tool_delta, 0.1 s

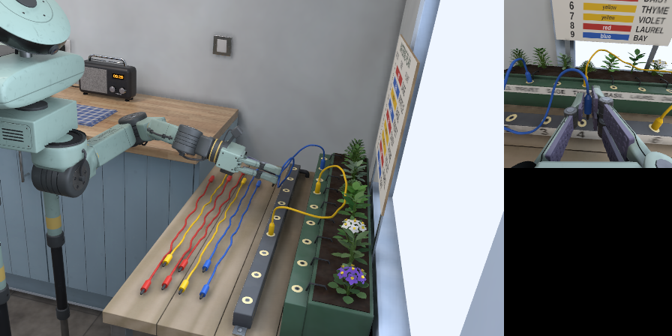R 106 503 1141, 96 21 -18, -17 -5 -98, 12. Base. Camera 628, 4 40 92, 100 -10 0

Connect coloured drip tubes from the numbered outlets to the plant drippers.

R486489524497507506489 B500500500
